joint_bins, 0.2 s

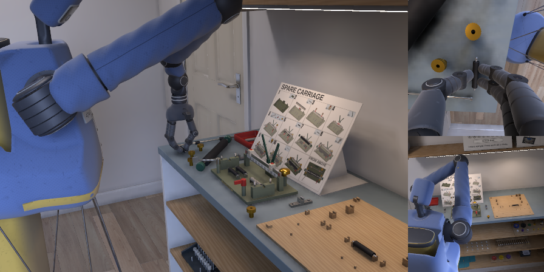R joints 117 -6 -107 117 -61 15 19, 472 230 27, 0 0 -100, -97 -24 0, 8, tips 0 -17 177, 15 14 178, -15 14 178. Torso joints 588. Base. Camera 323 -1454 597, 13 94 -30, 99 -15 -5

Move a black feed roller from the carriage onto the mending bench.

127 128 128 128 128 127 128 10 128 124 130 128 130 129 128 131 129 128 128 128 128
